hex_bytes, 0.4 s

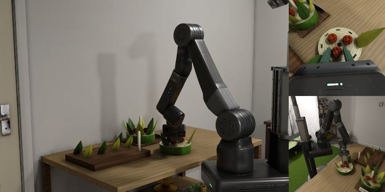R 143 468 1874, 3 70 72, 100 0 -4, 41. Base. Camera 533, 0 13 99, 100 1 0

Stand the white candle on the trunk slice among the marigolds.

7FE7FD7D8800800800A15800800800
